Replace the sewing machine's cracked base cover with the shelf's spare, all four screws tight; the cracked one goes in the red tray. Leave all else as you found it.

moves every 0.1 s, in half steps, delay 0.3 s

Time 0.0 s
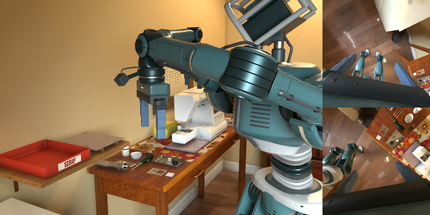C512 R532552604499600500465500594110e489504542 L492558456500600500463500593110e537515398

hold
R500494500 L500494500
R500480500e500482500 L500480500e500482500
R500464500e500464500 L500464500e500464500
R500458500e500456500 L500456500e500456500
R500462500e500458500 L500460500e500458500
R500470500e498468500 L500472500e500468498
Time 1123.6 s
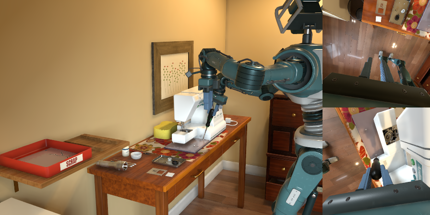C512 R567608713474595518419469550025e648578727 L546573589500600501547500588024e570531519

R502500500526398482500
R500498500526398482500
R500498500526396480500
R500500502526396482500
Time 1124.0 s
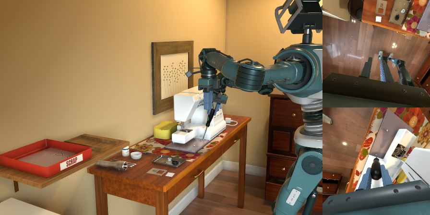C512 R567608713474595517406479474025e648571733 L546573589500600501547500588024e570531519

R502500502526398482500
R500500502526398482500
R500500502526398482500
R500498502526398482500
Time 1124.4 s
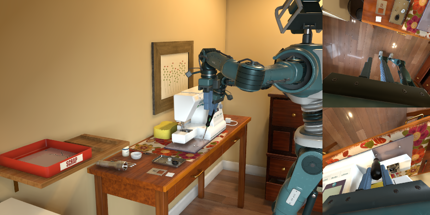C512 R567608713474595517459505409025e648562737 L546573589500600501547500588024e570531519

R500498500526396482500
R498498500526396482500
R498498502526398482500
R498498502526398482500
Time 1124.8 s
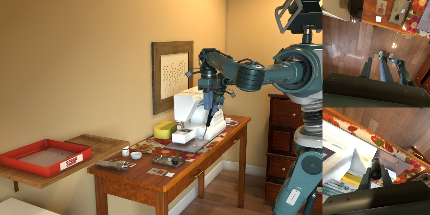C512 R567608713475595517536526410025e647556740 L546573589500600501547500588024e570531519

R500500500526398482500
R498498500526396482500
R498498500526396482500
R498498500526398482500
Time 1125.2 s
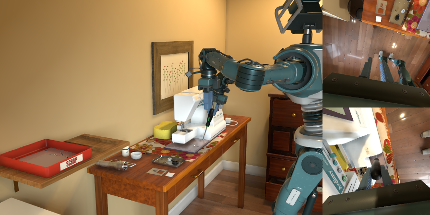C512 R567608714475595517586530458025e646552741 L546573589500600501547500588024e570531519

R498500500526398482500
R498500498526396482500
R500500498526396482500
R500498498526398482500
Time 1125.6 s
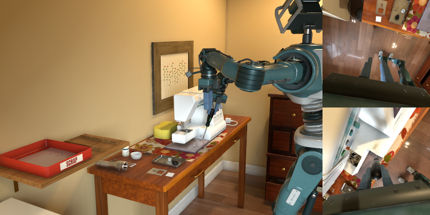C512 R567607714474595517588515545025e645546741 L546573589500600501547500588024e570531519

R500498498528398481500
R500500498528398481500
R498500498525404484500
R500500500515440489500
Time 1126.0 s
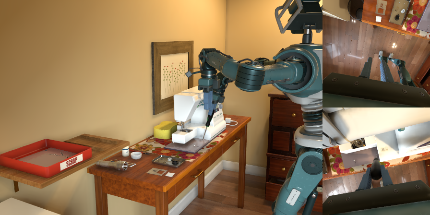C512 R567607713475595517531491595025e644542741 L546573589500600501547500588024e570531519

R500498500506478495500
hold
R500500500
hold
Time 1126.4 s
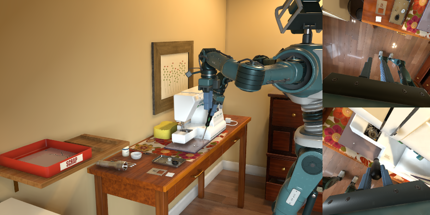C512 R567608713475595517475477594025e643539741 L546573589500600501547500588024e570531519

hold
hold
R500502502
R500506502
R500506502
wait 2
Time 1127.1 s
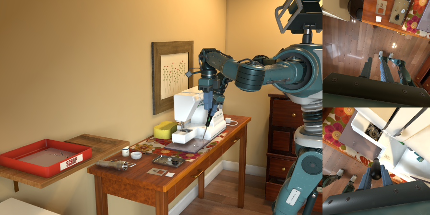C512 R566608713475595517474477594025e643539741 L546573589500600501547500588024e570531519

R500504500489542507500
R502504500477586516500
R502504502474602518500
R500504502472604519500
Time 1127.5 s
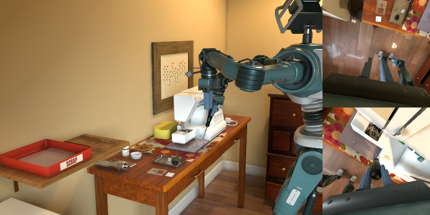C512 R566608713475595517487479597025e643540741 L546573589500600501547500588024e570531519

R500504502472604519500
R502504500474604518500
R502504500472604519500e506520499
R502504502472604519500
